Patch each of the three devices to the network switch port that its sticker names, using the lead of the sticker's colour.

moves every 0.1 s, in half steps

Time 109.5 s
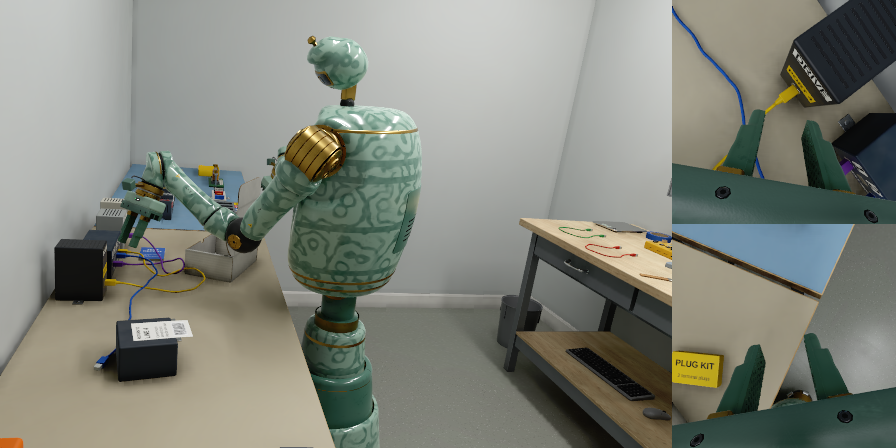C515 R452626742467590530568500574037e531551756 L378624596476590464419501558035e451607595

L512498471500460500500
L512500471500460500500
L513502470500462500500e495492510
L513500470500462500500e493494504
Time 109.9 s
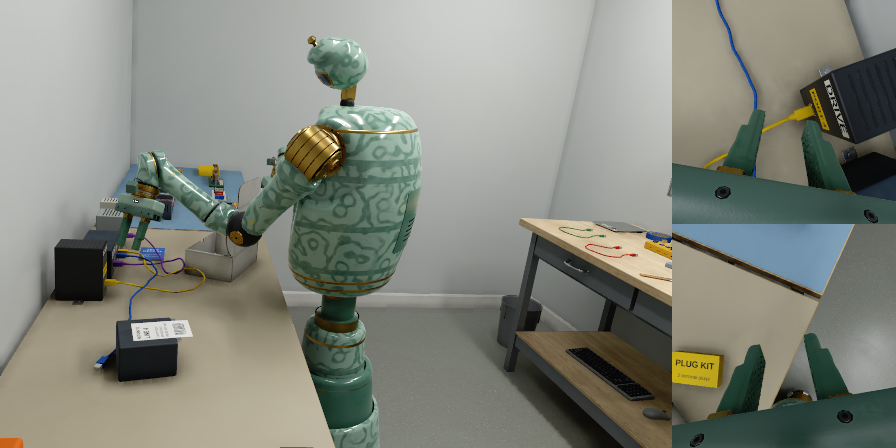C515 R452626742467590530568500574037e531551756 L380624591486590459407501536035e451604598

L515500465500462500500e491494502
L516502464500462500500e494492505
L517504458500462500500e496494501
L520508450500466500500
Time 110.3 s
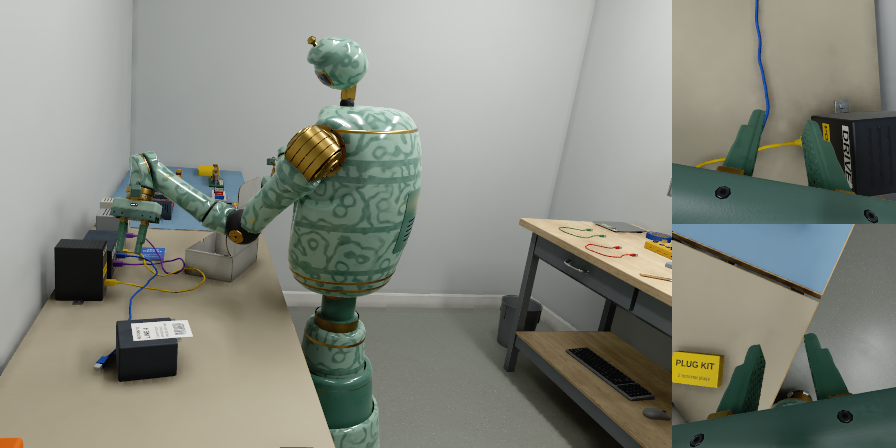C515 R452626742467590530568500574037e531551756 L383624583498590457400501506035e450603599

L522514432500478500500e508514488
L523520423499494501500e517528474
L516520437499516501500
L510516457499532501500
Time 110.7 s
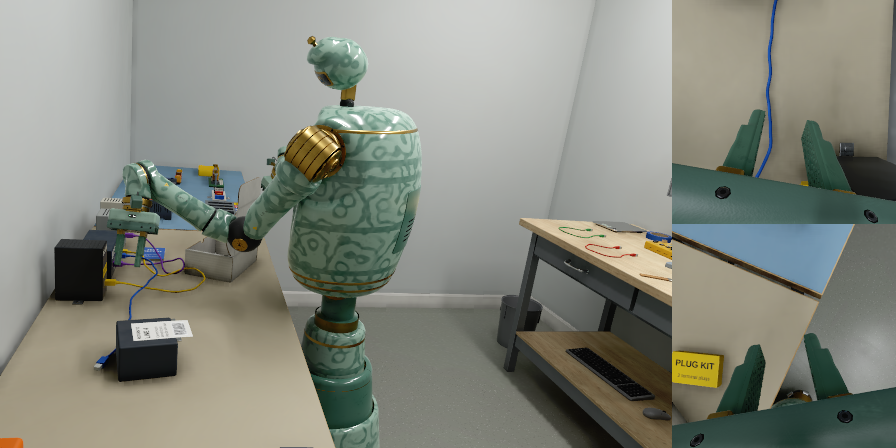C515 R452626742467590530568500574037e531551756 L387627570501590457400500497035e452608594

L503514473499538501500
L502512482499536501500
L502510487500530500500
L502506490500522500500
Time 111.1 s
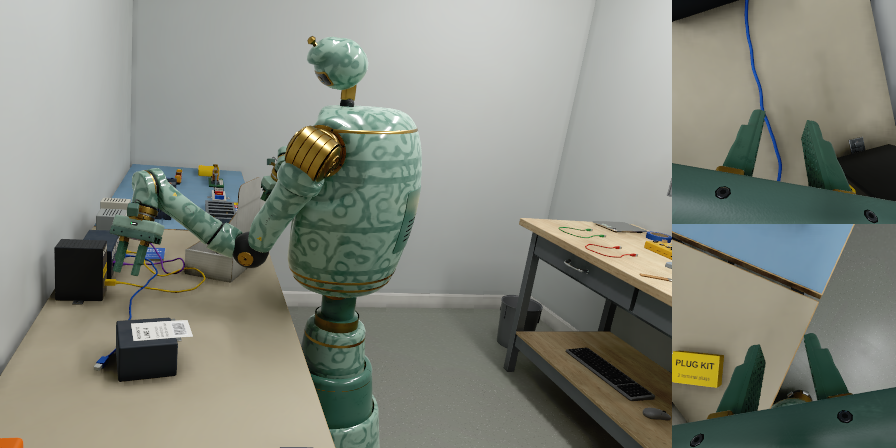C515 R452626742467590530568500574037e531551756 L388631565489590458403500525035e457614585

L500502494
hold
L500498500500500500500
hold
B500499501
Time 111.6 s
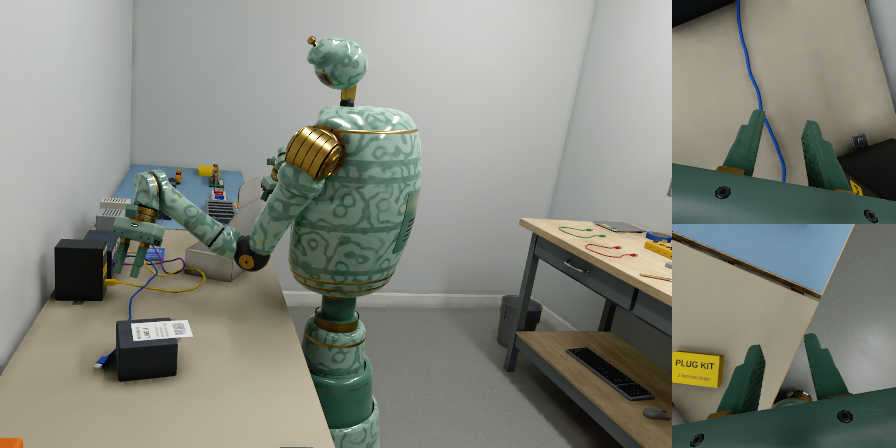C515 R452626742467590530568500574037e531551756 L388631564487590458405500530035e458615583

B502493508
B505483521
B508471535
B511461547
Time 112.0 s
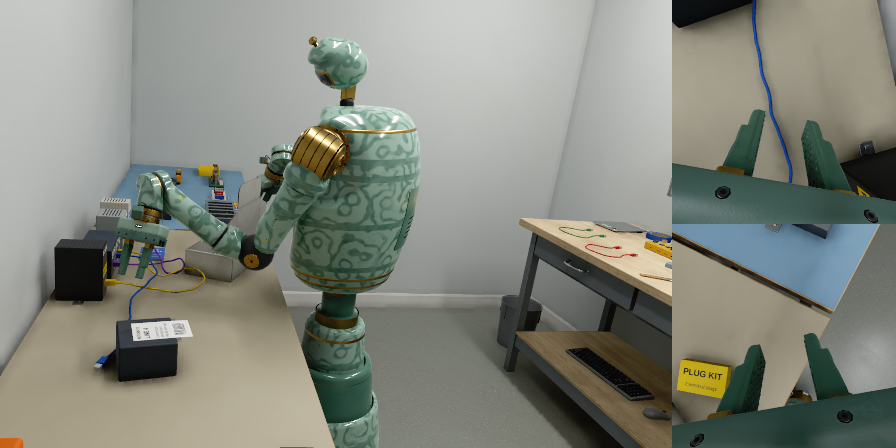C515 R444625745465590528562500578037e523551763 L392631563490590458403500523035e460615587

B514453557
B516447565
B517443570
B518442571
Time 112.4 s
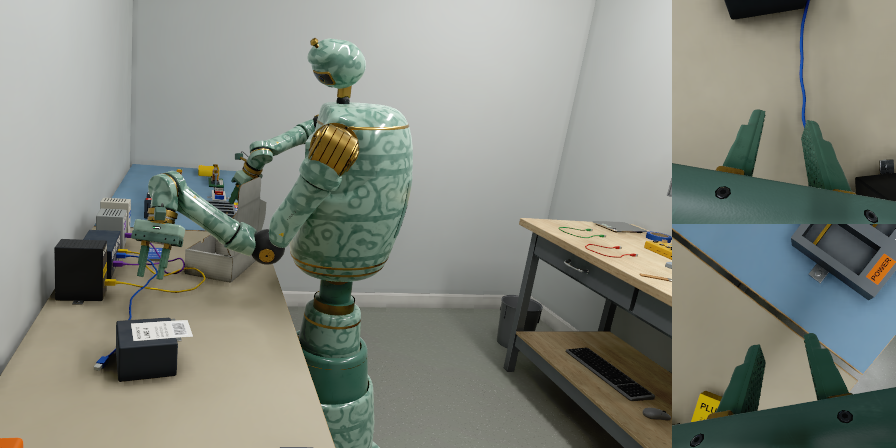C515 R420626752461590520546500589037e497551784 L404631564498590456400500504035e466615599

B518444569
B517447565
B514453558
B511460549
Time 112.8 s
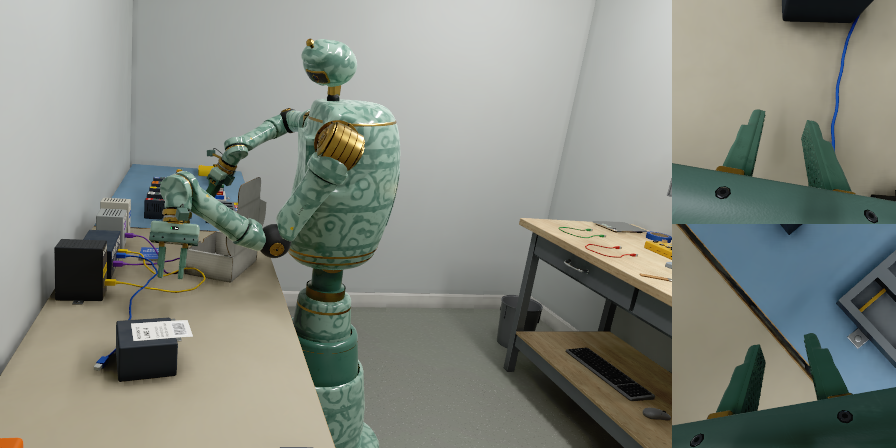C515 R397626755458590513530500595037e465551800 L415631566506590457401500486035e470615613

B508470537
B505480524
B503491510
hold
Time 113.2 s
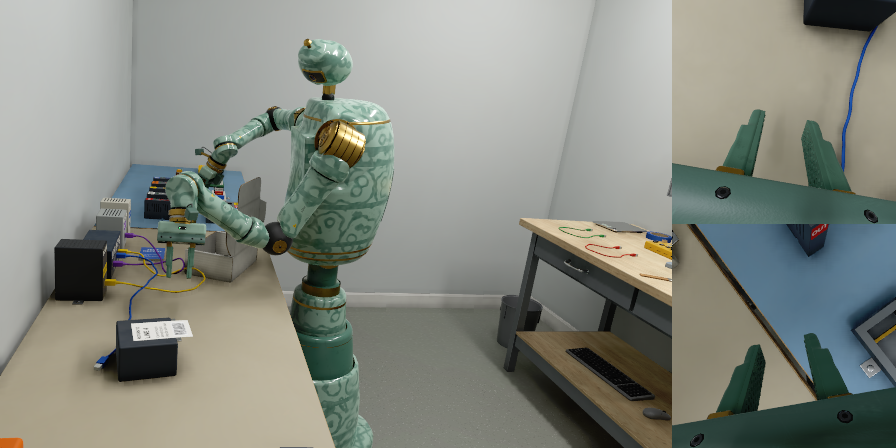C515 R389626755457590510524500597037e451551805 L418631568509590457402500480035e471615618

hold
hold
hold
hold
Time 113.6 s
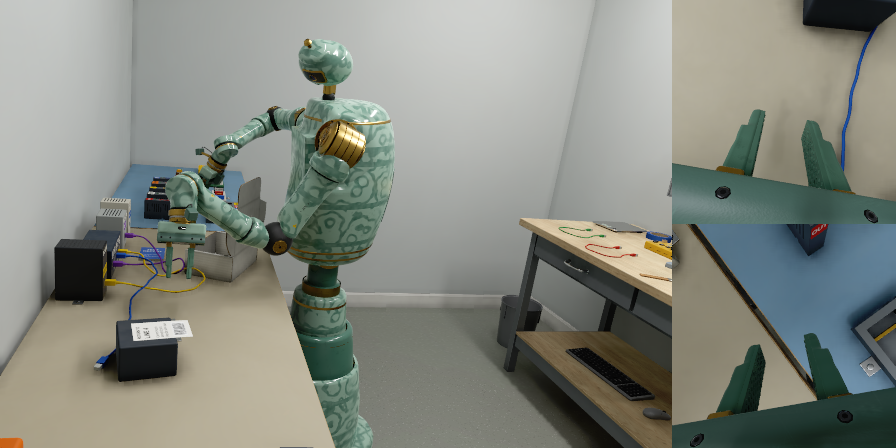C515 R389626755457590510524500597037e451551804 L418631567509590457402500480035e471615618

hold
L501500499
hold
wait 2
L492496500500502503500
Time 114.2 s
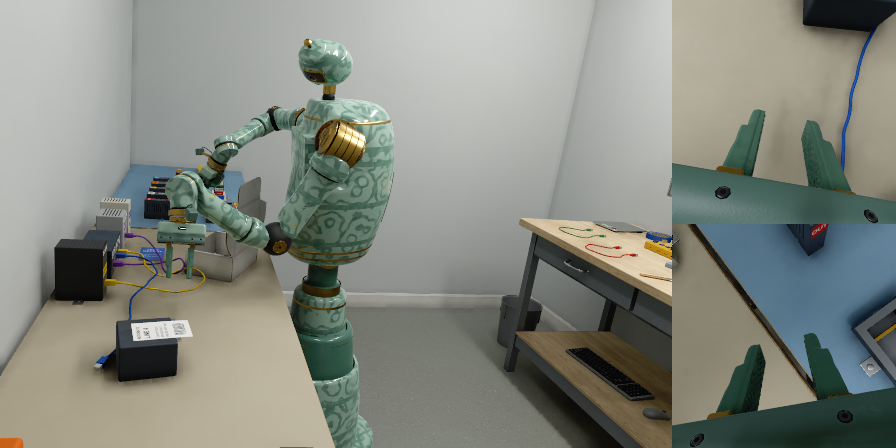C515 R389626755457590510524500597037e451551805 L418631567509590457402500480035e471615618

L472484498497506508500e495498483
L443470499495510515500e489494464
L419460502493516522500e483488445
L403452508491522526500e482482428
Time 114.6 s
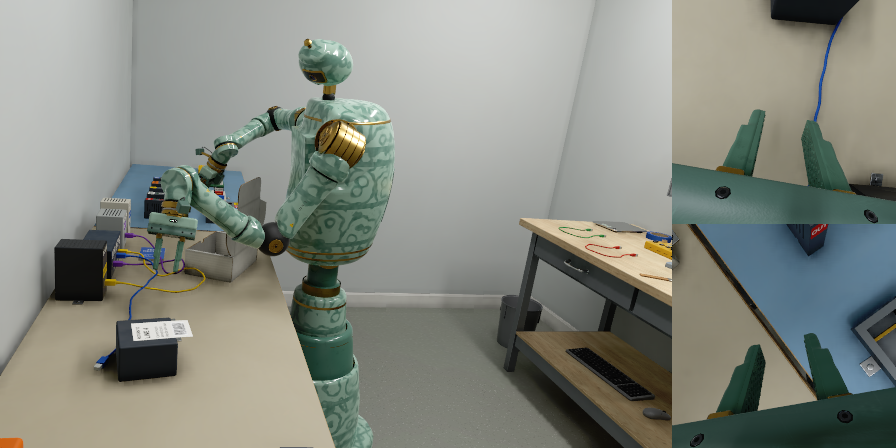C515 R389626755457590510524500597037e451551805 L408626567497589454401490487035e468613612

L397448517491526526500e481476412
L402456523493528522500e482466401
L419474524496526514500e487456392
L444494515500522506500e493446386
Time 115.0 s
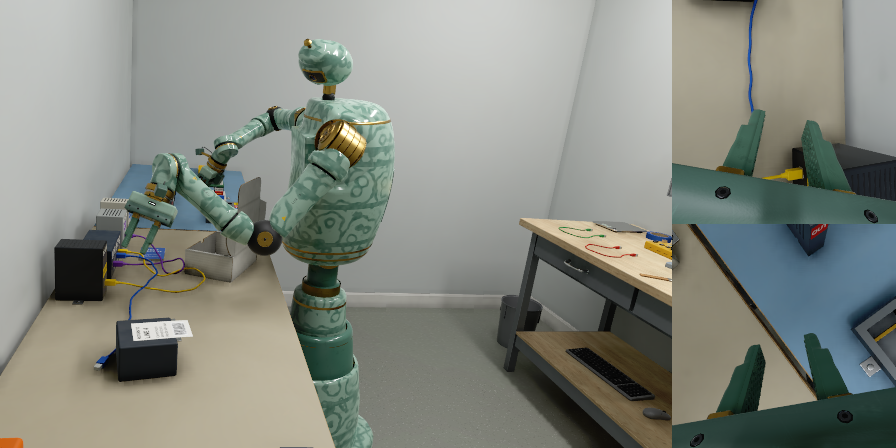C515 R389626755457590510524500597037e451551805 L388618572475584452403475506035e464607593

L475518499502514496500e501440387
L504538478505504488500e509434390
L532550455508494482500e517432396
L556554437508484479500e525432408
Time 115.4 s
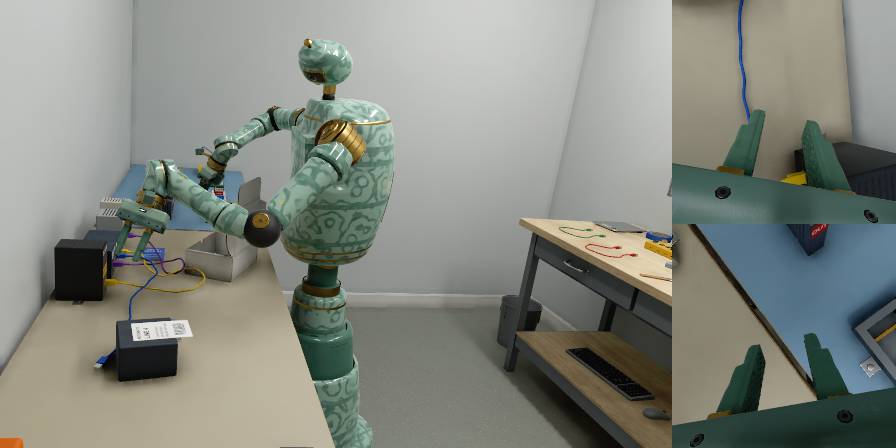C515 R389626755457590510524500597037e451551805 L387624568480586454402482509035e464594571

L571552426508476476500e529436421
L577544427508472479500e531442435
L572532433507472483500e527454449
L558522448505476488500e522464464
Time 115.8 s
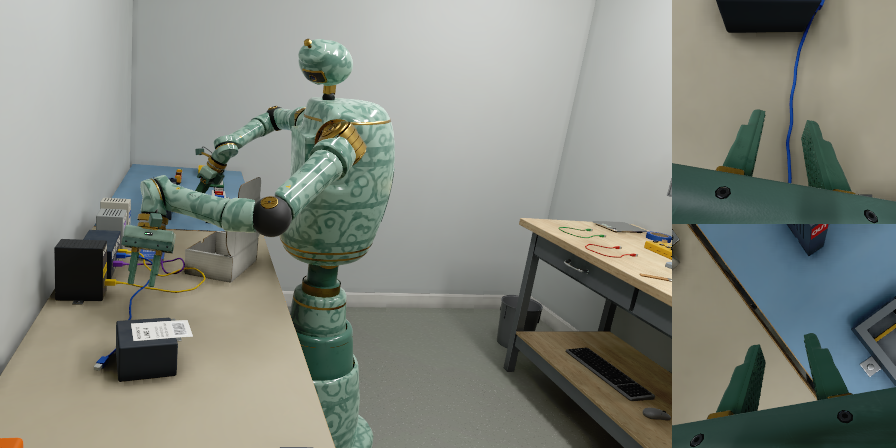C515 R389626754457590510524500597037e451551805 L400633554498589455400495493035e470582557

L539514468503484492500e514478480
L519504486
L506500498500498497500
hold
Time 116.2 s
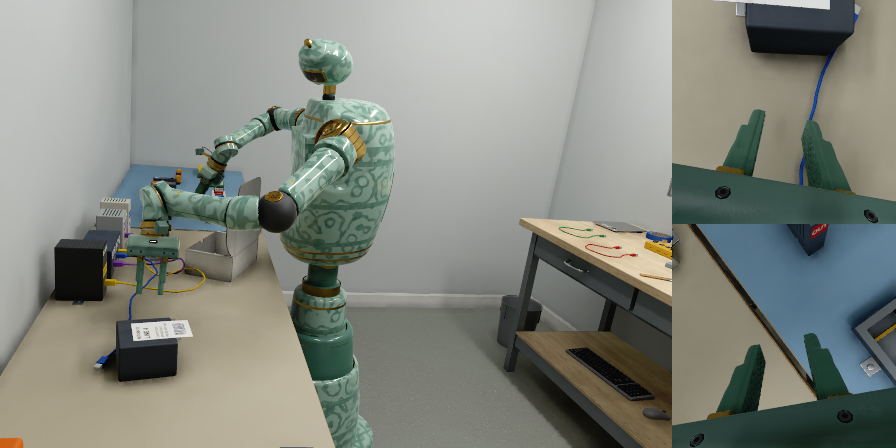C515 R389626754457590510524500597037e451551805 L407635548507590457401500483035e472579554

hold
hold
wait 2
L503498500
hold
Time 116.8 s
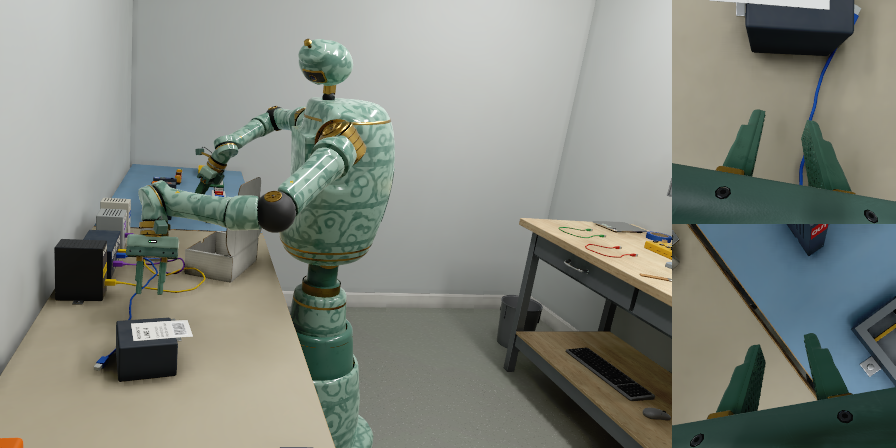C515 R389626754457590510524500597037e451551805 L406635548508590457402500483035e472579554

L503500500
hold
hold
L488516492
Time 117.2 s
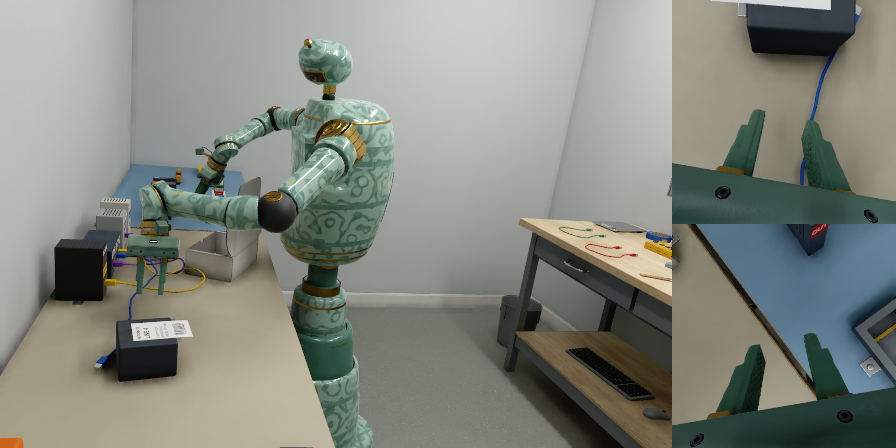C515 R389626755457590510524500597037e451551805 L407635548508590457402500483035e472579554

L474536483500502500497
L464548478
L462552475500502503500
L465550475500502503500
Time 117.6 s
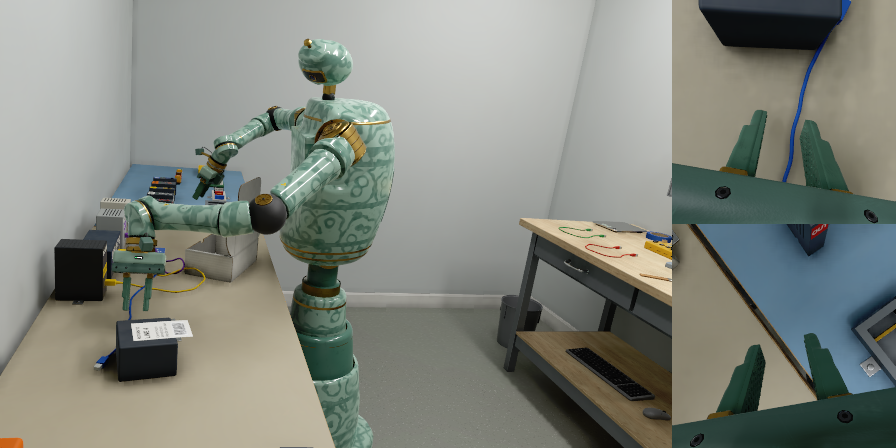C515 R389626754457590510524500597037e451551805 L400645543508590457401500483032e467582559

L472548477
L483540481
L493534483500502503500
L498528486
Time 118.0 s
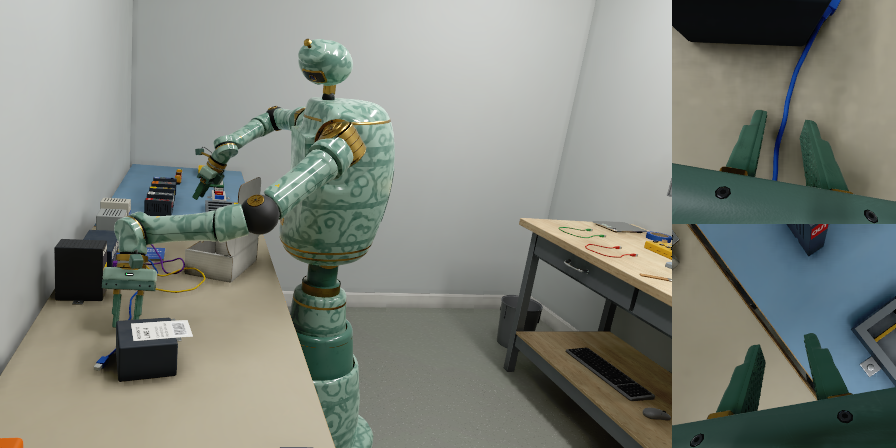C515 R389626755457590510524500597037e451551805 L396654539507590457401500484032e463584564

L501524489
L502514493
hold
hold
L500500500500500500468
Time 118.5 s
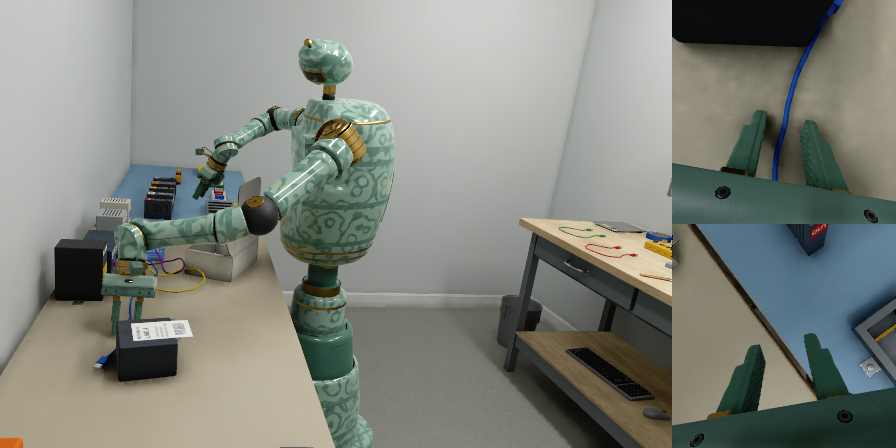C515 R389626755457590510524500597037e451551805 L397656538506590457401500485032e462585565

hold
hold
hold
hold
hold
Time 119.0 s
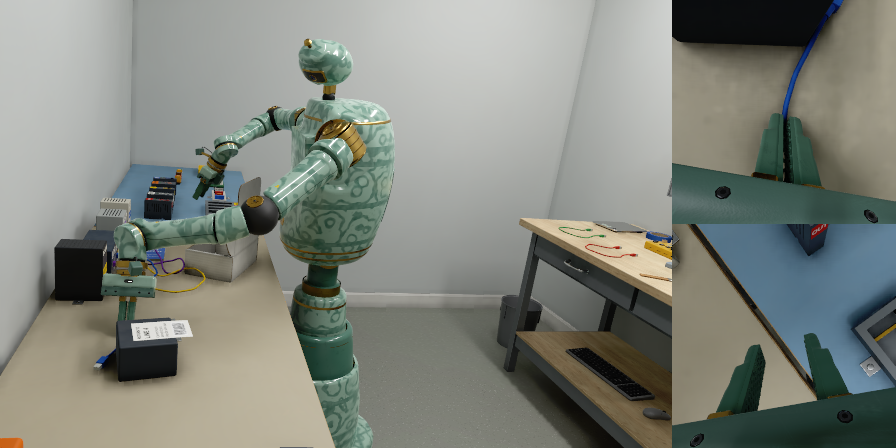C515 R389626755457590510524500597037e451551805 L397656538506590457401500485004e462585565

L492494509
L483488520500502500500
L478484530500504500500
L481486536500504500500
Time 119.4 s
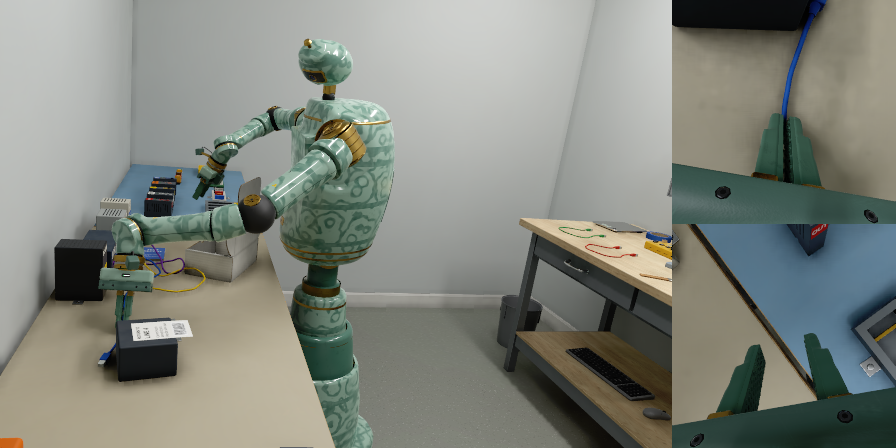C515 R389626754457590510524500597037e451551805 L394654542506590457401500486004e460585567

L486490545500504500500
L491494550500504500500
L497500556500506500500
L498500558e497506508
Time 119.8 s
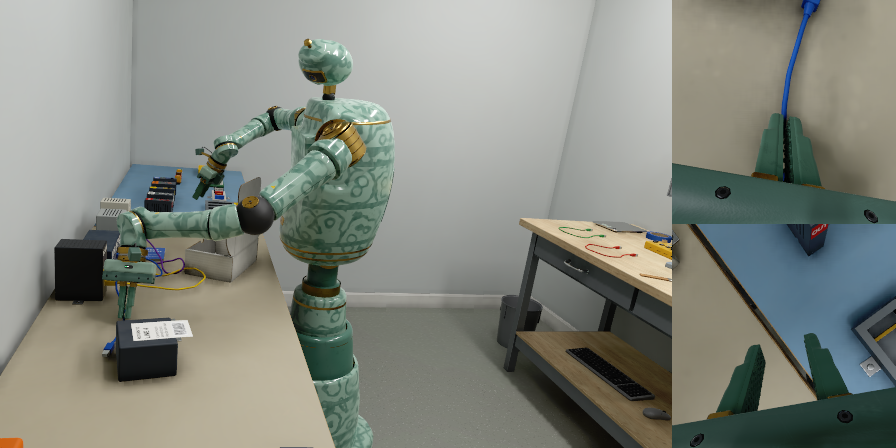C515 R389626754457590510524500597037e451551805 L392653553504590456401500490004e459586569

L499500557500506500500
L501500552500506500500
L506504548501506499500
L506506546500504497500
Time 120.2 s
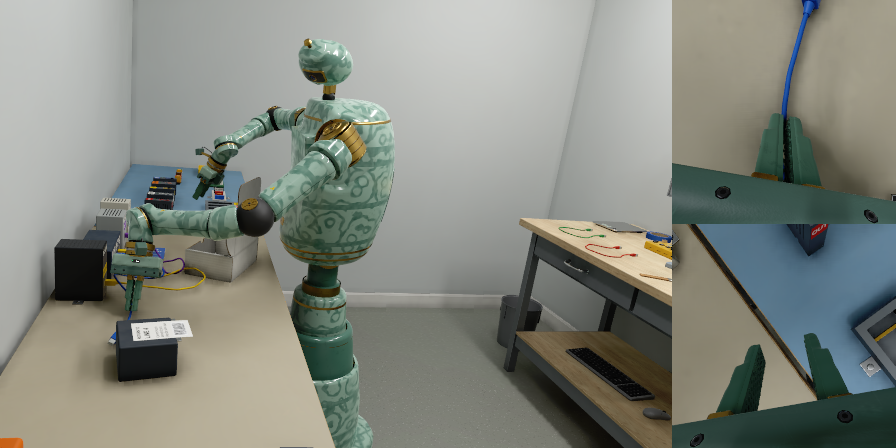C515 R389626755457590510524500597037e451551805 L392654564502590457400500494004e459588571

L507506544500506500500
L509504546500506500500
L510504542500506500500
L508506539
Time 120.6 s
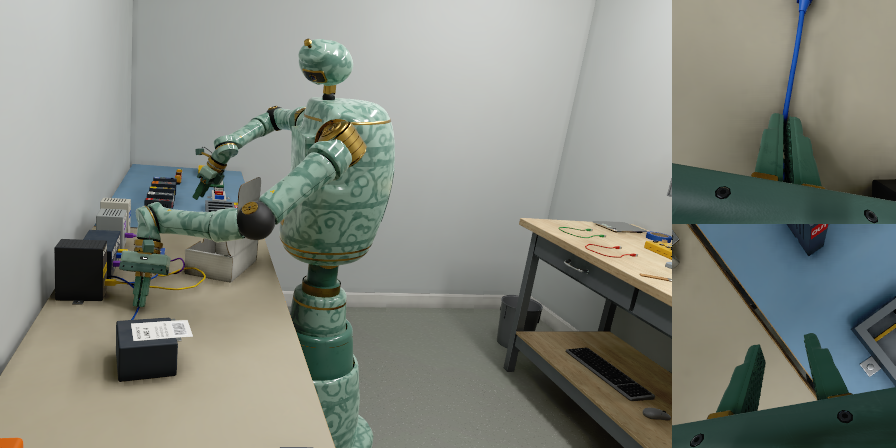C515 R389626755457590510524500597037e451551805 L394655573501590456400500498004e460591573

L506504524500502500500
L501500510500502500516
hold
hold
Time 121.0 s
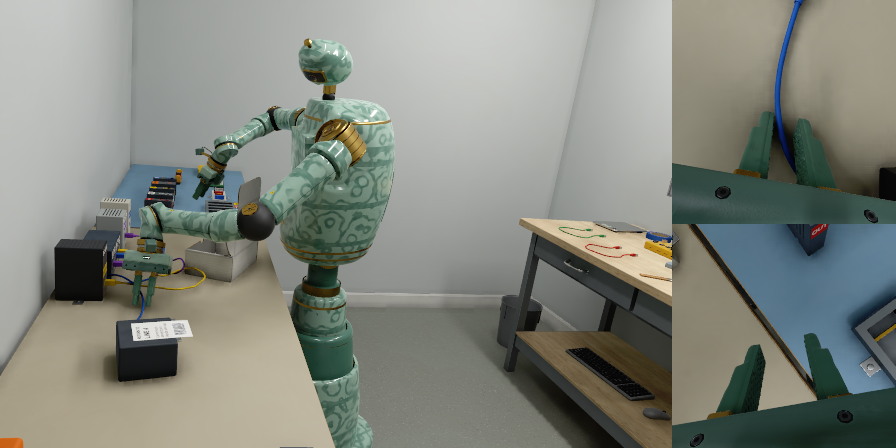C515 R389626755457590510524500597037e451551805 L394655575500590456400500499020e460592573

hold
L500494500500500500505
L501476501
L501454499500500500505
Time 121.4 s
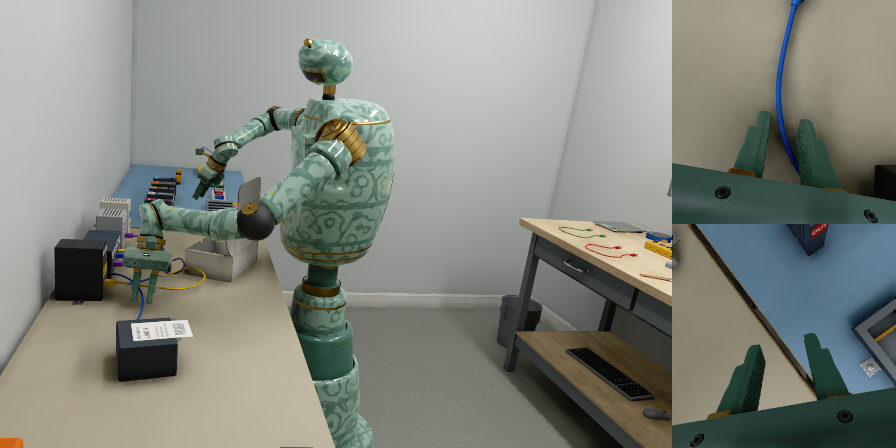C515 R389626755457590510524500597037e451551805 L394653575500590456400500499025e460591573

L501444486
L502448469500502500500
L502462448500504500500
L500476433500506500505e513476467
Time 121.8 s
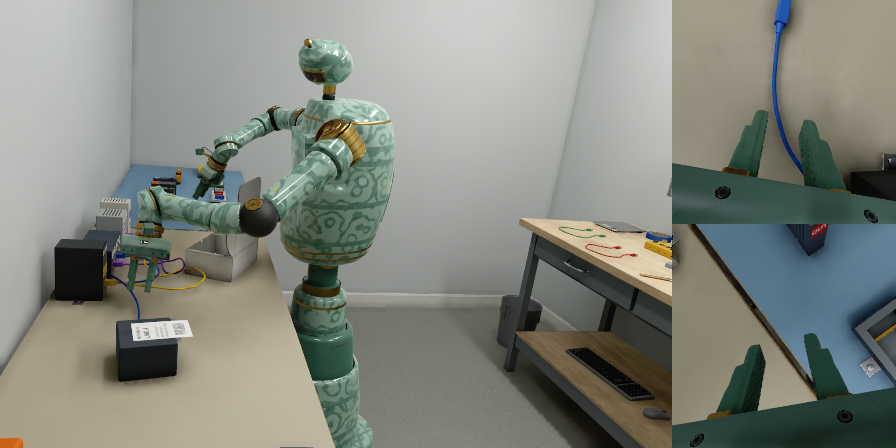C515 R389626755457590510524500597037e451551805 L394643568499590456400499501035e462587568

L499484426500506500500e515476468
L499486426500506500500
L498488435500506500500
L499490448
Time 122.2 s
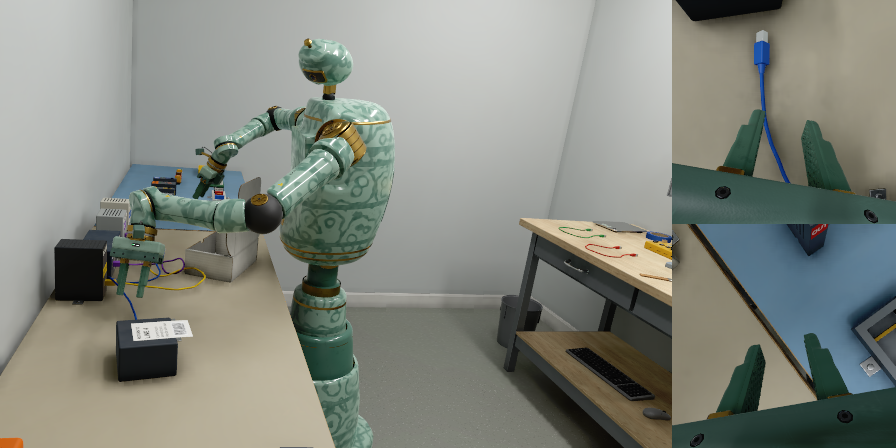C515 R389626754457590510524500597037e451551805 L393640554498590457400500505035e464583562

L500494470
hold
hold
hold
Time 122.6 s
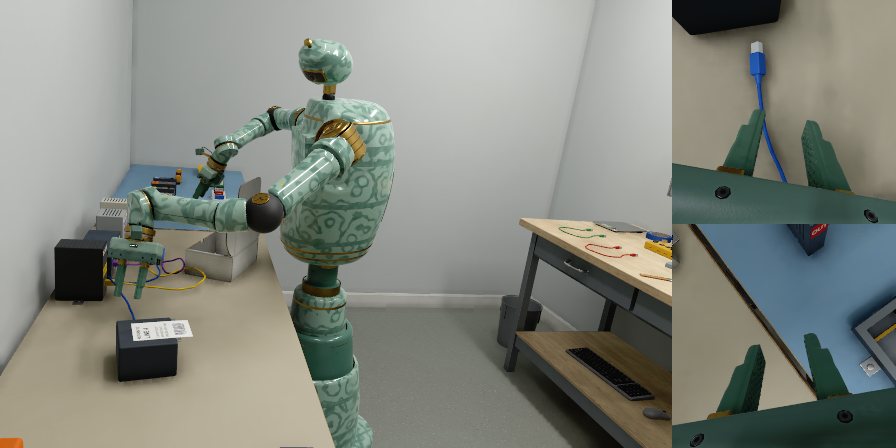C515 R389626755457590510524500597037e451551805 L393640551498590457400500505035e465582561

hold
hold
L501500501
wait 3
L509506489498494507500
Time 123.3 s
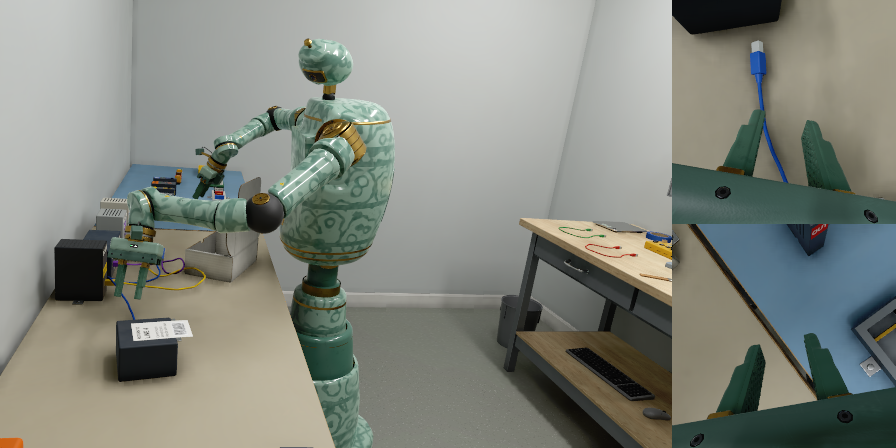C515 R389626755457590510524500597037e451551805 L393640551497590457400499505035e465582561

L517514477498488515500
L528522465497480521500
L532526458499476525497
L531526456499476525500
